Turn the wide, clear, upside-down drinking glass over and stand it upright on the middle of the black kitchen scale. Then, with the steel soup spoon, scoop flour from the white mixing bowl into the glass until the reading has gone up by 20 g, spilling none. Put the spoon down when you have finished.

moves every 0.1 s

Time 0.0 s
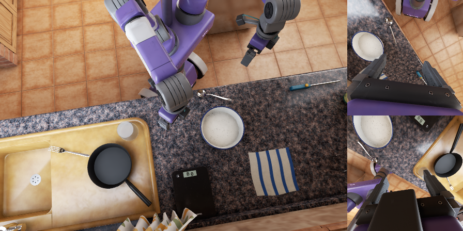C575 R502680297500600500442500418094e468630363 L574683358500600500558500582094e555636430

hold
L486507493496506500500
L465517483489516499500
L450522477485522499500
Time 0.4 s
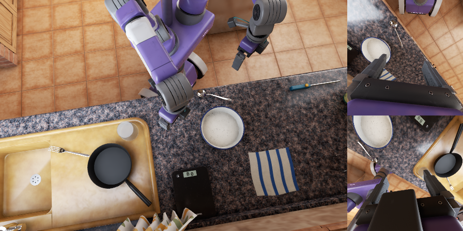C575 R502680297500600500442500418094e468630363 L564688353500599490569508572094e554635432

L445523475484524499500
L446524474483524499500
L446524474483524499500
L446523475483524499500
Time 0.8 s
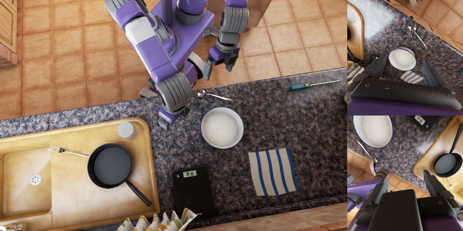C575 R502680297500600500442500418094e468630363 L541698343494594467590520540094e551632436

L445523475483524499500
L444523475484524499500
L444523475484524499500
L444523475483524499500
